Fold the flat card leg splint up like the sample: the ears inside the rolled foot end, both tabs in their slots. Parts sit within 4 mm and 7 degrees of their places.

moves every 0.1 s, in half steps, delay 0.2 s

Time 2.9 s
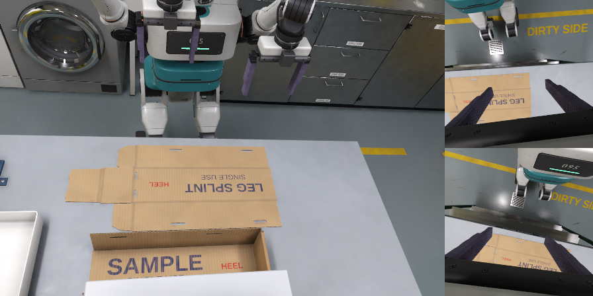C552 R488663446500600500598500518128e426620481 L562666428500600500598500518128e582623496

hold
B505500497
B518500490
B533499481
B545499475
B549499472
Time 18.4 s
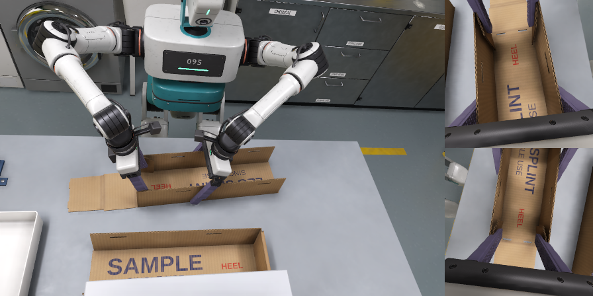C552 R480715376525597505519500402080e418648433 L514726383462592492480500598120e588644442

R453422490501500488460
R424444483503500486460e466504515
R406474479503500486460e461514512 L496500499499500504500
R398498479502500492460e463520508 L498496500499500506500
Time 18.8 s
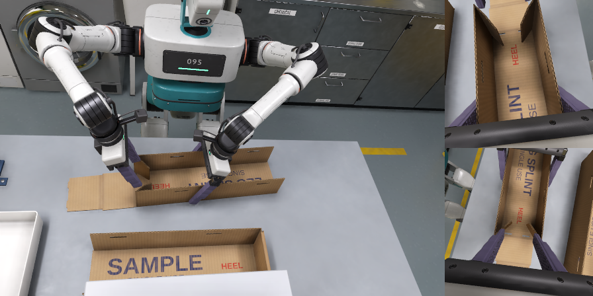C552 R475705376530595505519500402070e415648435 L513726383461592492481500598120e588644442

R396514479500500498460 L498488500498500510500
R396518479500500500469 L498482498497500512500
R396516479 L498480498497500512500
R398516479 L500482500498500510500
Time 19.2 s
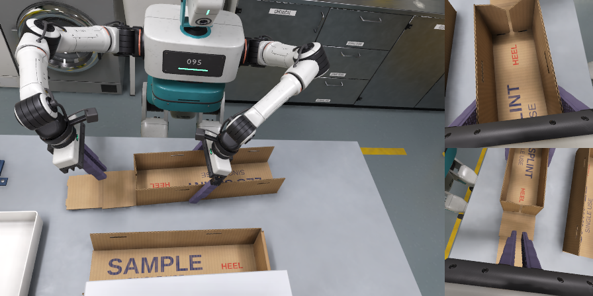C552 R451703370536593507519499402002e407652437 L513724383459591492481500598120e589644442

R398516479 L500484500498500510500
R396516479500500500500 L500488500498500508500
R420512482 L500492500
R465506492 L500498500499500504500
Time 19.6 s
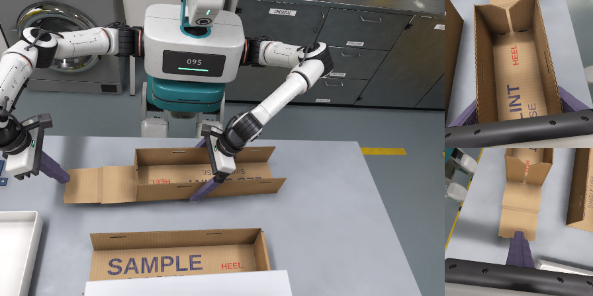C552 R428706366537593507519500402000e404658436 L513720383454588491481500598120e593644443

hold
hold
R500500498
hold
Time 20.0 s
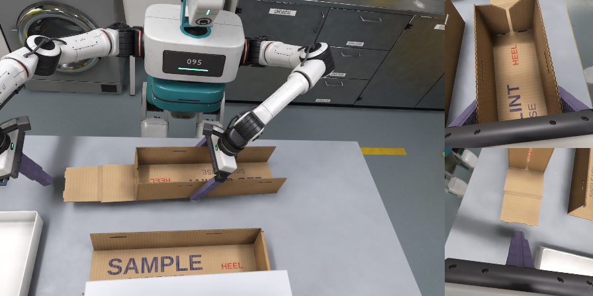C552 R420707365537593507519500402000e407661432 L513720383453588491481500598120e594644444

hold
R511542505508512493500
R525578508515526487500e462528514
R541566511518530483500e466520515
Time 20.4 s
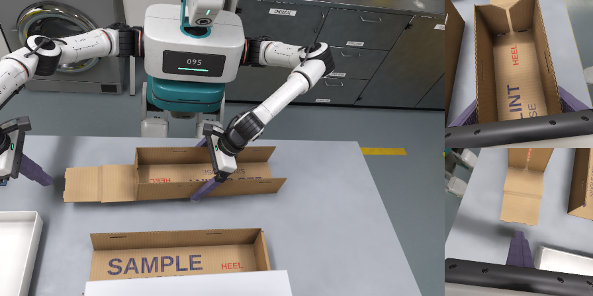C552 R420707364537593507519500402000e407661432 L513720383453588491481500598120e594644444

R555524512518530485540
R551472509518532494540 L500508500500500498500
R542432505518532500540 L496518499501500494500
R552420507518530502540 L488518497501500494500
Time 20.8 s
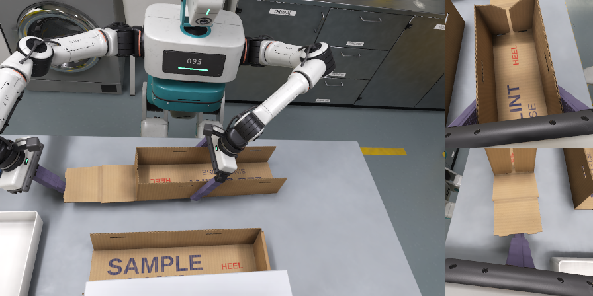C552 R429719367548587509496513401000e400665435 L514720383453588491481500598120e594644444

R554428506518532502540 L495520497501498494500
R560442505518532502540 L498518500501498494500
R567458504518532504522 L500514498501496496500
R573482504518532504500 L500508498
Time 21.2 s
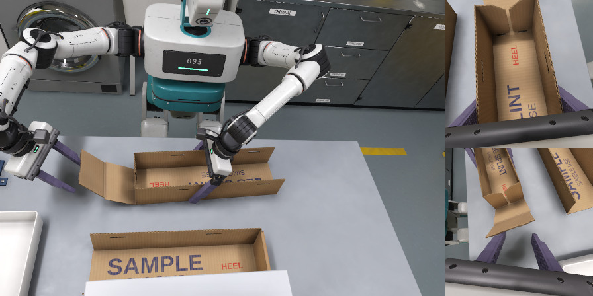C552 R439704368549587510475525406062e404658435 L513724383458590492482500598120e590644442

R575502504518532502500e516480500 L498504502500500500500
R571518505518532502500e513488499 L498504502
R566524506516530502500e505504495 Le494496501
R566528508510518500500
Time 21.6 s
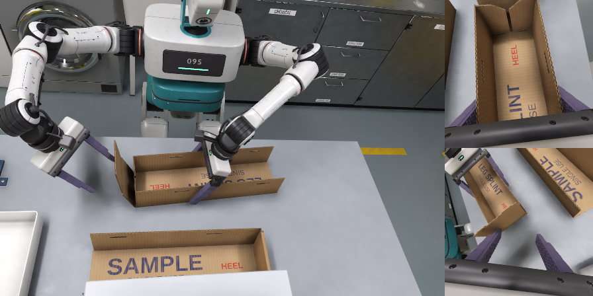C552 R456700369549587510450537422084e408653435 L513726383460591492480500598120e589644441

R565528510503506503500
R573530512497502512500 L498504502500500500500
R575530513493498521500
R551532511490488525500
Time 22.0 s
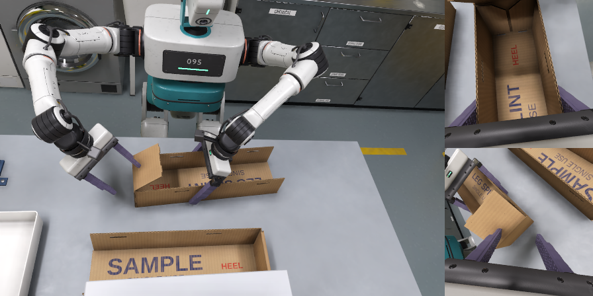C552 R470706371547588510440540430084e410653434 L513726383460591492480500598120e588644442

R511530505486480526500
R493524503486476526500
R491518504488474526500
R491510504490472525500
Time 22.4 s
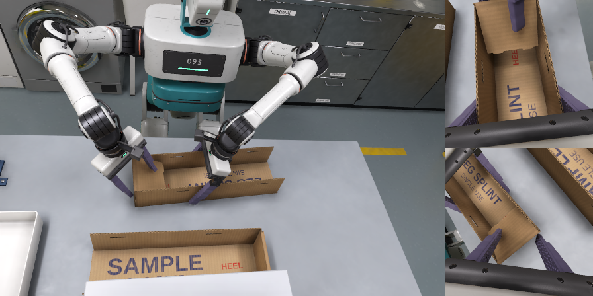C552 R479712373529595505442522422084e418649433 L513726383460591492480500598120e588643442

R487500503490472525500
R472488498492478529500
R457480492493486533500e524486501
R455492492495494530500
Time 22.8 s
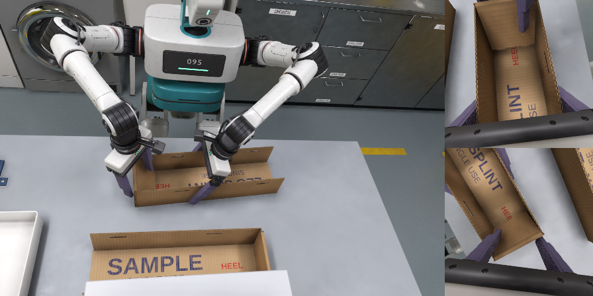C552 R476713374509600501456505411084e424645433 L513726383460591492480500598120e588643442

R464510494497498522500
R470530495 L508504500
R473554494
R471578494e479532485
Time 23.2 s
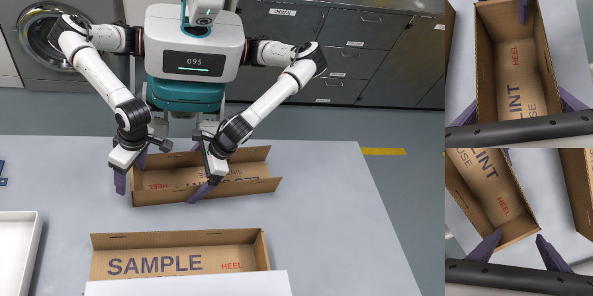C552 R471711373493600498459496409085e428643433 L511726383460591491479500598120e587643442

R473582492e477538483
R489554495
R505522497
R509474498
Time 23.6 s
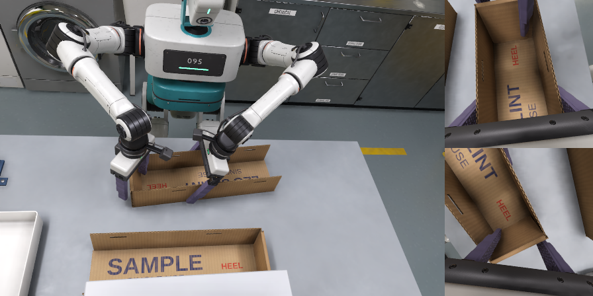C552 R472718374495600501458498409086e427647430 L510726383458590491479500598120e587643441

R507430497494496509500
R500404498494496511500
R487412495495498515500
R471450494
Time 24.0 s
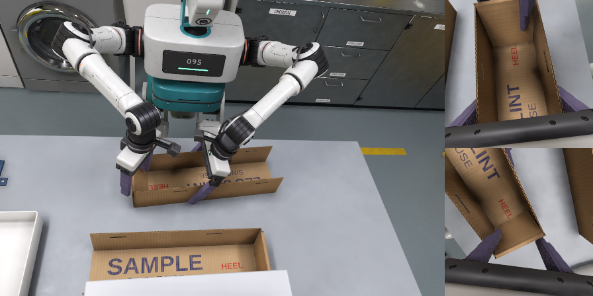C552 R474710374489599499459494409084e431645430 L512726383459591492480500598120e588644442

R467492493
R475518494
R492530498
R500536500500500502500
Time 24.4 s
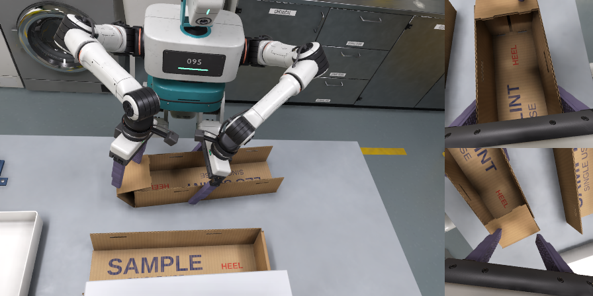C552 R469701373483599497460490409084e432641432 L512726383459591492480500598120e588644442

R500546498e499506496
R500546498
R498546498
hold
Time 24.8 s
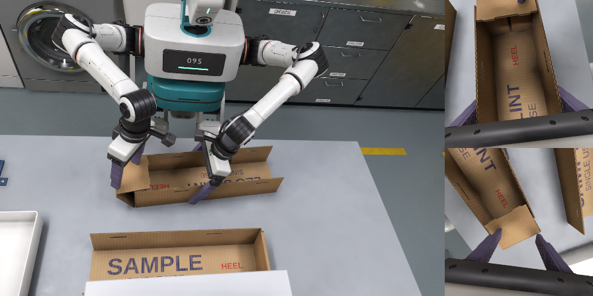C552 R468703373485599497460491409083e431642432 L512726383459591492480500598120e588644441

hold
hold
R498500498
R498456498
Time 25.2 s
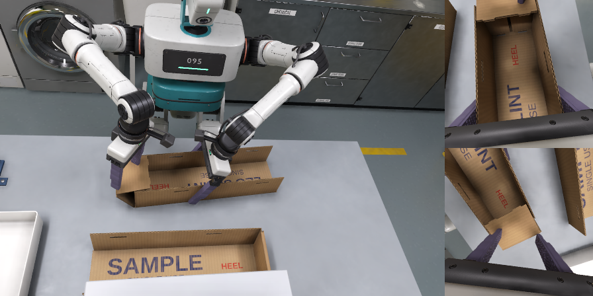C552 R468703373486599498460493409083e431642432 L512726383459591492480500598120e588644441

R500412498
R500400500496502501500
R498438498500508490500
R495478497504514480500
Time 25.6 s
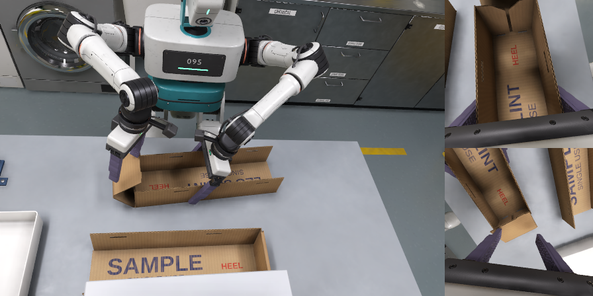C552 R468691373484599497460491409084e435640433 L512726383459591492480500598120e588644442

R491496494508518475500
R493496494508518473500
R495496495506518473500
R495496495506518475500
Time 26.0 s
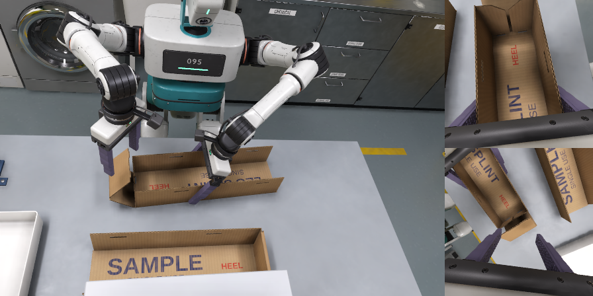C552 R467685372499600502449501414084e434640433 L512726383459591492480500598120e588643442

R495494495506518475500
R493494494508518475500
R493494494508518473500
R491494494506518473500
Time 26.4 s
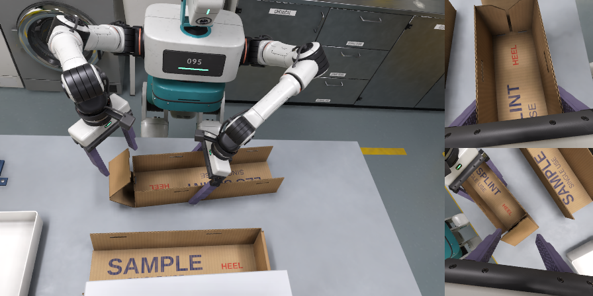C552 R466684371517599505441514421084e427643433 L512726383459591492480500598120e588643442

R475502492506510473500
R461514491506502471500
R453518490507500469500
R455516490505500470500
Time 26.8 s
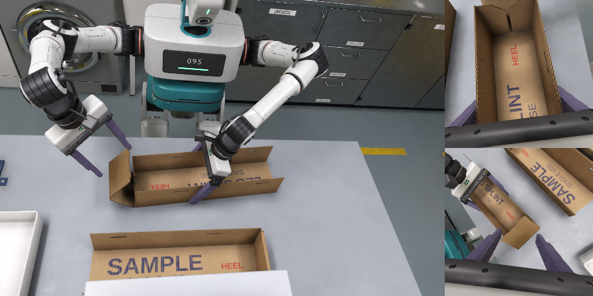C552 R463683370537593507437531429084e419647433 L512726383459591492480500598120e588643442

R473510494504500482500
hold
R502500500500500500500
hold
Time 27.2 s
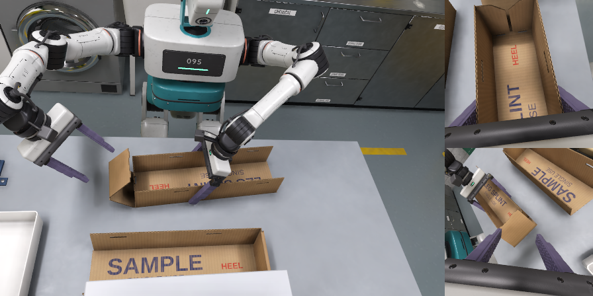C552 R454686368555583511444546431084e413655431 L512726383459591492480500598120e588643442

hold
R500542498503500486500e472524506
R500578498506500473500
R500582500506500475500
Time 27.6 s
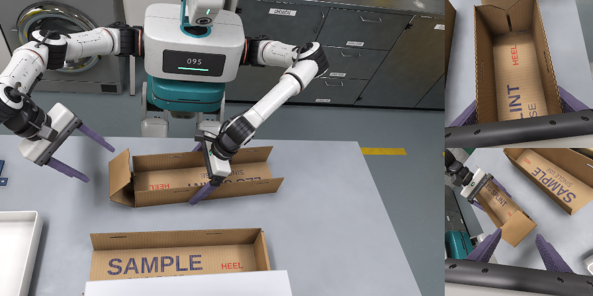C552 R455686368556582511445547431084e412655432 L512726383459591492480500598120e588643442

R506564501503500486500
R510554502502500492500
R512552501501500494500
R532544505501500496500
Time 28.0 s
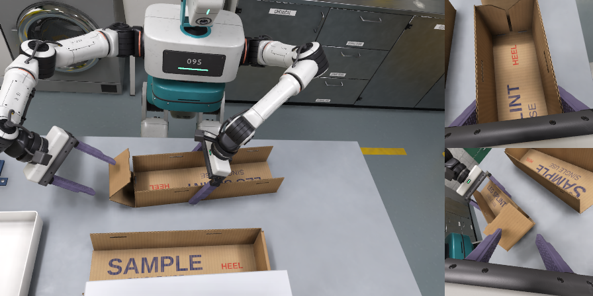C552 R455703368568572514453557432084e403665433 L512726383460591492480500598120e588643442

R553528510
R561500511499500504500
R557478511497500514500e516464502
R555478510495500523500
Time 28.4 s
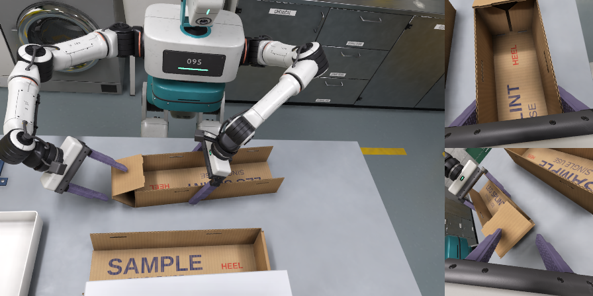C552 R464711370569571514454558433084e401669433 L512726383460591492480500598120e588643442

R549488509494502529500
R536500506494500527500
R523508505494500525500
R520512504495500523500
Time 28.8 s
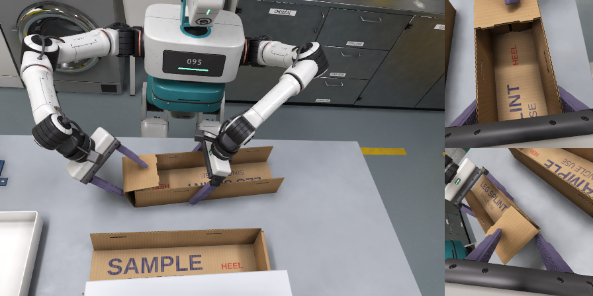C552 R475707372556582511445546431084e406661433 L512726383460591492480500598120e588644442

R518512504495498523500
R509520504492488525500
R501526504489478524500
R495524503487474524500
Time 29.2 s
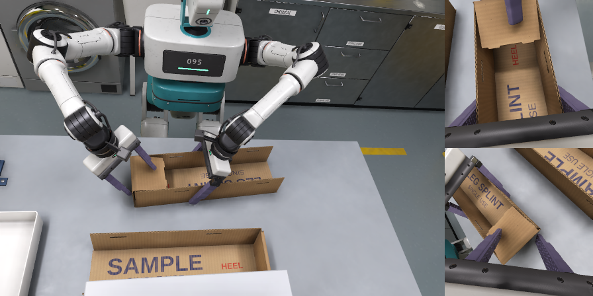C552 R479709373539592507438532428084e412655432 L512726383460591492480500598120e588644442

R493518503488474526500
R493508503490474526500
R489500504490474525500e531476501
R474486498492480529500
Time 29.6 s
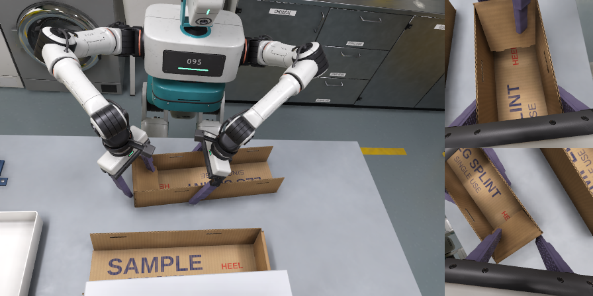C552 R478713374519598504448513415084e418651431 L512726383460591492480500598120e588644442

R458478495493486531500
R457492492496494528500
R465512492497498522500
R471534494497500514500
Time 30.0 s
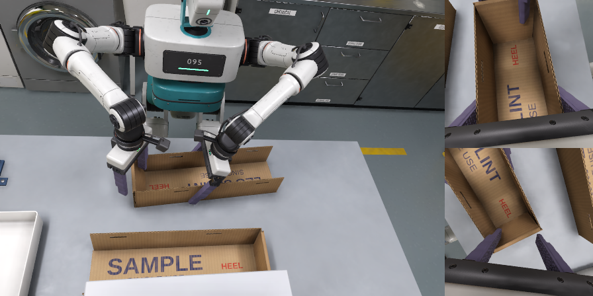C552 R473711373500600500459500409084e425646431 L512726383460591492480500598120e588644442

R473556494
R473578494
R471586492
R469566491
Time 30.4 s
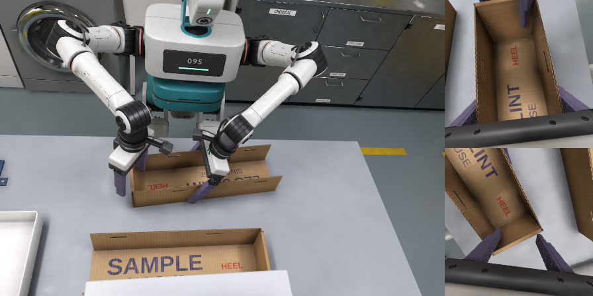C552 R471714373494600499458496409086e427646431 L511726383459591491479500598120e587643442

R465546490
hold
hold
R466526488
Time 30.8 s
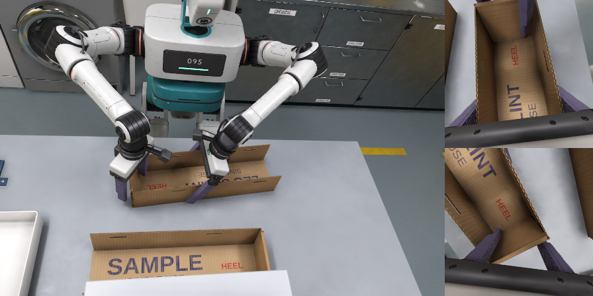C552 R472720374495600501457498410086e425649429 L511726383458590491479500598120e587644441

R463516490
R461512489
R465508490
R469508491
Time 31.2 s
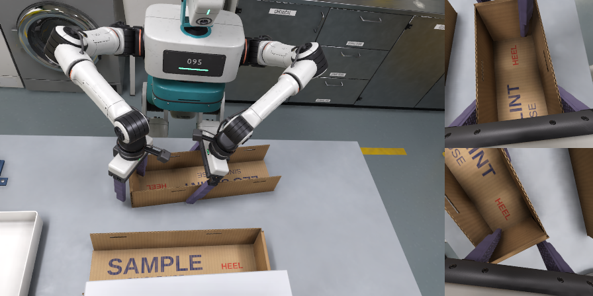C552 R471720373494600500457498410085e425649429 L510726383458590491479500598120e587644442

hold
hold
hold
R480518496
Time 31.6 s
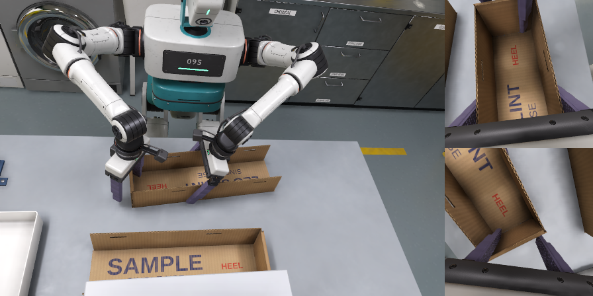C552 R469720373493600499458496409085e424649430 L511726383458591491479500598120e588644442

R482530496
R482538496e498504498
R481540494
R481530494
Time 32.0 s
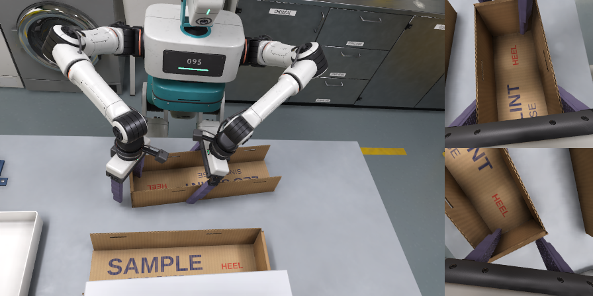C552 R469721373493600499458496409085e424649430 L511726383458591491479500598120e588644441

hold
hold
hold
R508496500
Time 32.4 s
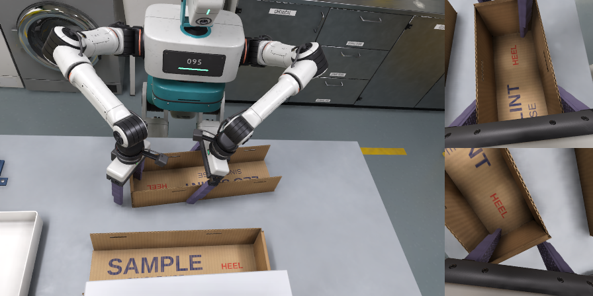C552 R469724373493600499458496409085e424650429 L511726383458591491479500598120e588644442

R532474505
R538438504
R520414504499498504500
R500406500498498508500
